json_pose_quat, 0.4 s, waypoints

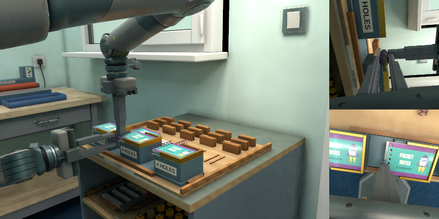R 533 79 96, 1 0 -100, 0 -100 0, 0. L 489 77 74, 100 0 0, 0 8 100, 20. Base. Camera 44 -651 360, 66 71 -23, 73 -68 -3
{"right": {"position": [0.533, 0.079, 0.096], "rotation": [0.000, 1.000, 0.002, 0.003], "gripper": 0.000}, "left": {"position": [0.489, 0.077, 0.074], "rotation": [0.518, 0.480, 0.519, 0.481], "gripper": 0.020}, "base": [0.000, 0.000, 0.000]}

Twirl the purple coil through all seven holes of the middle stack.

{"right": {"position": [0.532, 0.079, 0.098]}, "left": {"rotation": [0.493, 0.506, 0.493, 0.508], "gripper": 0.018}}
